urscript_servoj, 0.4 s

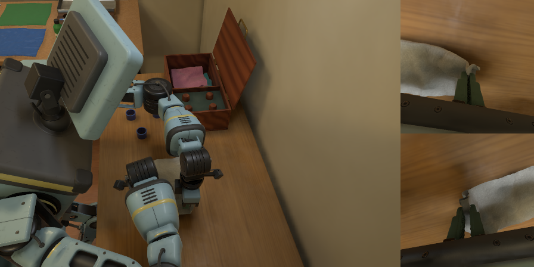R joints 131 36 -95 136 -94 85 -76, 371 -110 69, 14 3 -99, 6 100 3, 11. L joints 121 -4 -86 78 93 -93 -102, 464 -107 66, -9 -3 -100, -7 -100 4, 3. Torso joints 310. Base. Camera 356 -593 959, 17 65 -74, 98 -18 7
servoj([2.2871, 0.6253, -1.6634, 2.3758, -1.6470, 1.4813, -1.3266]) # right
rq_move(230) # right
servoj([2.1162, -0.0712, -1.4986, 1.3576, 1.6173, -1.6168, -1.7851]) # left
rq_move(249) # left
set_torso([0.310])
set_base([0.000, 0.000, 0.0000])

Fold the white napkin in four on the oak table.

servoj([2.2982, 0.6013, -1.6509, 2.3608, -1.6244, 1.4934, -1.3197]) # right
rq_move(237) # right
servoj([2.1211, -0.0549, -1.4904, 1.3741, 1.6222, -1.6243, -1.7836]) # left
rq_move(247) # left
set_base([0.000, 0.000, -0.0004])
